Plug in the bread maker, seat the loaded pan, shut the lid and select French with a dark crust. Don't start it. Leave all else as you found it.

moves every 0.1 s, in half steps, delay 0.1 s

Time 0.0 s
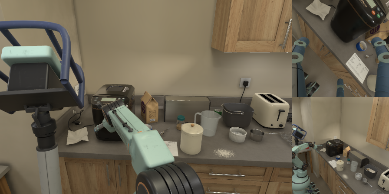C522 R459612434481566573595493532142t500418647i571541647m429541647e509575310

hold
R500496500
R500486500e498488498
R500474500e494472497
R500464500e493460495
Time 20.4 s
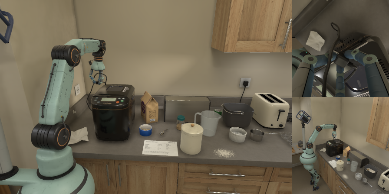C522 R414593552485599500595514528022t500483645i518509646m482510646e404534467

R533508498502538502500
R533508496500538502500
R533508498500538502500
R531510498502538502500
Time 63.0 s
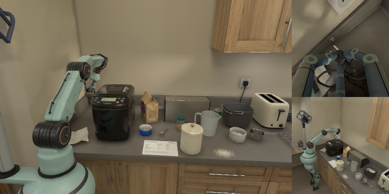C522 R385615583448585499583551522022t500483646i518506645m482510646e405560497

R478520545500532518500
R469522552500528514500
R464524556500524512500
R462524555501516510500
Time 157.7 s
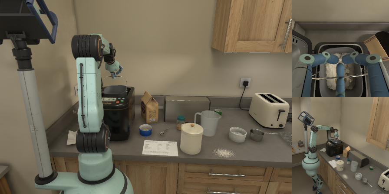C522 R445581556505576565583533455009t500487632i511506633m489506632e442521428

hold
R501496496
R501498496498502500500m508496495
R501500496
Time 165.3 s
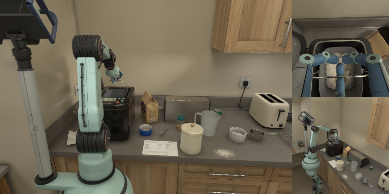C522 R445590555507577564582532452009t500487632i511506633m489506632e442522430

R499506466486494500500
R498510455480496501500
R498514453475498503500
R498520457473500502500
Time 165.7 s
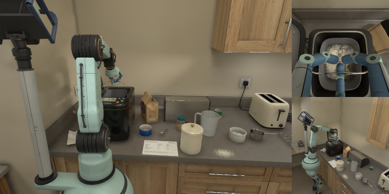C522 R445593546504584553583527451009t500487632i511506633m489506632e442521428

R497526459471500502500
R497530461473500502500
R497532465474500500500
R498532469478500501500
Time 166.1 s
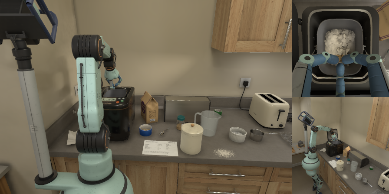C522 R444599537503593536583518447009t500487632i511506633m489506632e442522430

R499528478482500502500t500494500i505503500m495503500
R500516484488500500500t500482500i515509500m485509500
R499502492t500479505i525515512m475515512
R499496492t500474513i526515514m474515514
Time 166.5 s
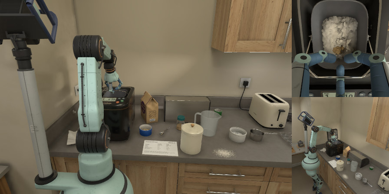C522 R444603533502596527583513445037t500473634i523513635m477513635e442522432

R499496492t500479513i520512512m480511512
R499494492
R499490492
R499486490
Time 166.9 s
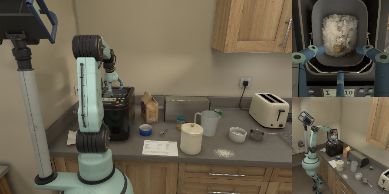C522 R443601532502596527583513445080t500453647i542524647m458524647e442522430

R499482490t500499500
R499478490t500499500
R499470490500498500500
R497458490501486494500
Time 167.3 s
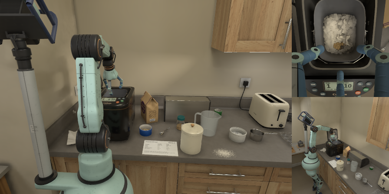C522 R443597529502596527583513446081t500452647i542524647m458524647e442521426

R493448489502474488500
R491444489502468484500
R491442491502468484500
R491442491502468484500
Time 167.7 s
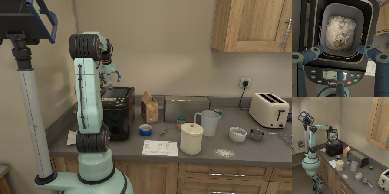C522 R442584527506595530594505465081t500451647i542524647m458524647e442520421

R491444491502468484500
R493444489502466484500
R491444489500466486500
R491442489500468486500
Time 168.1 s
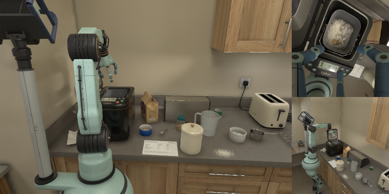C522 R440572525509594533599494490081t500451647i542524647m458524647e443520418

R491444491502468484500
R489444490502468484500
R487446492502468484500
R483448494502468486500
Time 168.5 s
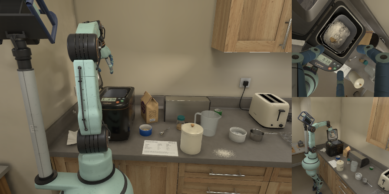C522 R438560523511592537597482514081t500451647i542524647m458524647e443520416

R479450493502468484500
R475452495502468484500
R472454496502468484500
R468456498502468486500
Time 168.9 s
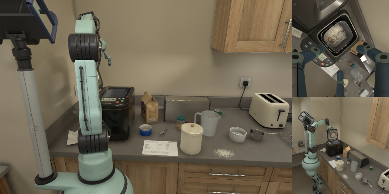C522 R432549522513590541588471536081t500451647i542524647m458524647e444520416

R464456499502466486500
R460460501502466484500
R455460502502468484500
R453460504502468484500
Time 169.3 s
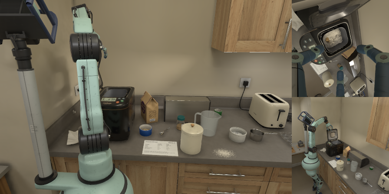C522 R424540522512588546573461556081t500451647i542524647m458524647e443520419

R447462503502468486500
R429468504502472488500
R412472506501476490500
R410486508501486494500
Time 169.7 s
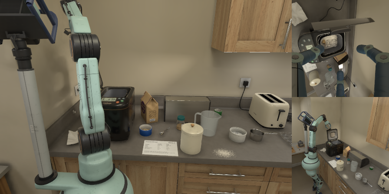C522 R409532523510586549555454569081t500451647i542524647m458524647e439521426

R416496507500494498500
R435502505
R455502502
R478500501
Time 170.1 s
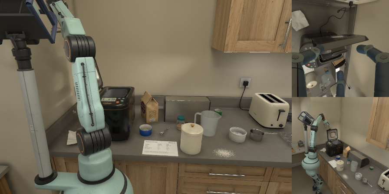C522 R394532524510586550553453571081t500451647i542524647m458524647e432523433

R494500501
hold
hold
R503518506
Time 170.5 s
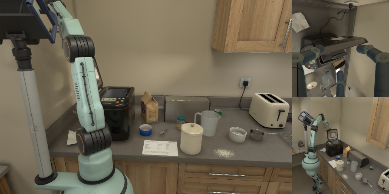C522 R393532525510586550553453571081t500451647i542524647m458524647e432523434

R506538515
R507548519
R509548521
R511546522
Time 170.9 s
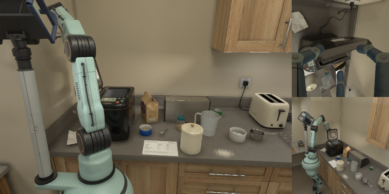C522 R395541528510586550553453571081t500451647i542524647m458524647e434522432

R516542518499500504500
R529522510499500508500
R544502502498500514500
R559488496498500518500
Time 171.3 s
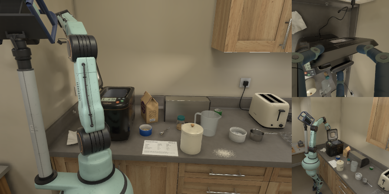C522 R401547531505587549556457571081t500451647i542524647m458524647e438521428

R573484496496500518500
R592488494495498520500
R604498494495498522500
R608512490495500524500
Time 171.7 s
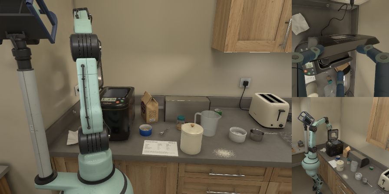C522 R419545530491588546561468573082t500451647i542524647m458524647e442520421

R608526492494500527500
R604538494494498531500
R600548495493498533500
R596554495495498536500
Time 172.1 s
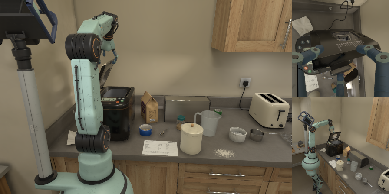C522 R441552528470585543565486574083t500451647i542524647m456525647e442520419

R588562494495496536500m502499500
R581570495495496536500
R575576498495496536500
R569582497495496536500m503499500
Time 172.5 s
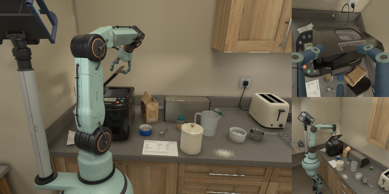C522 R459566526446574539564506576083t500451647i542524647m456525647e447521428

R559582498497496534500m503498499
R545572498498496528500m504498499
R533560498497496522500
R525554497497496520500
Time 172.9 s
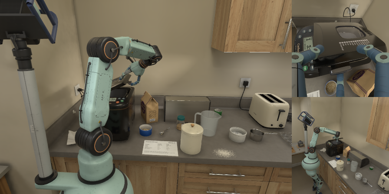C522 R469581526430561536559521578082t500451647i542524647m457524646e457525438

R520552499498496518500m504499500
R518552498498496518500
R516550498500496518500
R514544500500498516500
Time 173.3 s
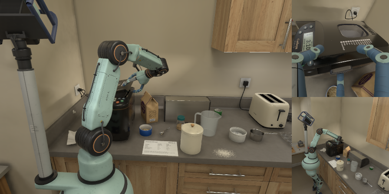C522 R473592525421551534553530579082t500451647i542524647m457525647e466529445

R510536501498498512500
R506528499499498508500m504498500
R504522499499498506500
R502520500499498506500
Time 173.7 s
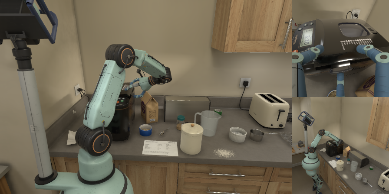C522 R474599525417545532549534580082t500451647i542524647m458525647e471533449

R502520500499498508500
R502520500499498506500
R500520500501498506500
R498520500m499500500
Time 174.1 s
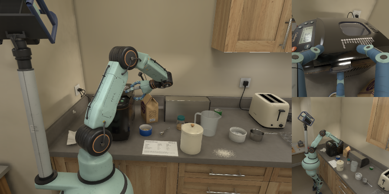C522 R474603525414540531546537581079t500451647i542524647m461523647e474535452

R500520500500500502500m497501500
R498520500
R498522500
R496526499
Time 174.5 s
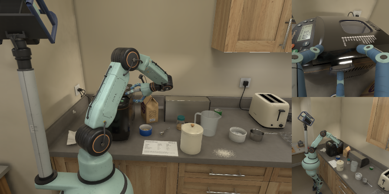C522 R475606525413539531546538580082t500450647i542524647m458524647e476537454

R494526499t500502500
R492520499
R492520499t500503500
Rt500504501
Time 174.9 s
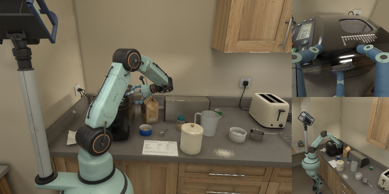C522 R475608525412538530545541579083t500449646i542524647m458524647e477538455

hold
R494514499t500505501
R504500499t500506501
R517484496
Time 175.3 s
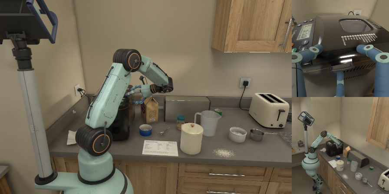C522 R475608525412538530545541579082t500449647i542524647m458524647e477538455

R541476495t500506500
R559476496507498493500
R543466494510488487500t500498500
R515450492515480480500t500497500
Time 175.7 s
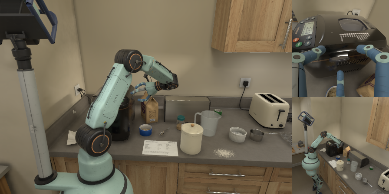C522 R484602524414542529544534583079t500455647i542524647m458524647e479538454

R493442491517476476500
R481444489515476476500
R477446491515474476500
R477450491515474478500
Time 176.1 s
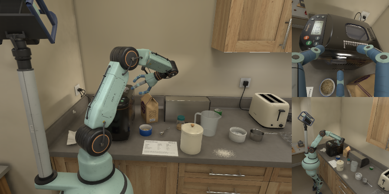C522 R481590522418554519533516593081t500452647i542524647m458524647e473534450

R473458490517474476500
R471464488517474476500
R467472488515476478500
R465478487515476478500
